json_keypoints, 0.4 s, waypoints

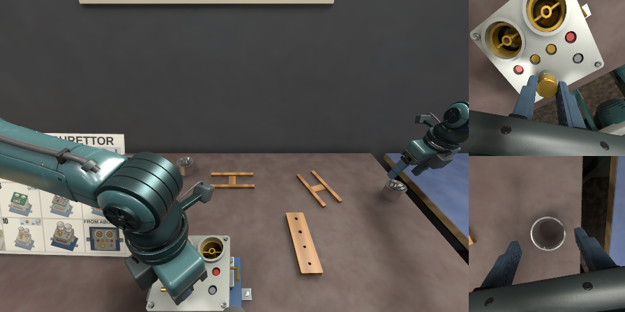R 580 -500 105, 22 4 -98, 18 -98 0, 72. L 264 89 154, 0 0 -100, -71 -70 0, 26. Base. Head 0 37. Camera 117 0 517, 80 0 -60, 0 -100 0
{"right": {"points": [554.4, -504.8, 221.9, 572.1, -454.2, 105.1, 588.7, -544.9, 104.7]}, "left": {"points": [263.6, 89.1, 274.4, 247.5, 72.5, 154.5, 280.0, 104.7, 154.4]}, "base": [0.0, 0.0, 0.000], "head": [-0.002, 0.646]}

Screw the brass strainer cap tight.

{"right": {"points": [554.5, -504.9, 222.6, 572.3, -454.2, 105.8, 588.9, -544.9, 105.4]}, "left": {"points": [263.0, 89.4, 275.1, 252.9, 90.7, 155.1, 272.6, 87.1, 155.1]}, "base": [-0.4, 0.1, 0.000], "head": [0.002, 0.648]}
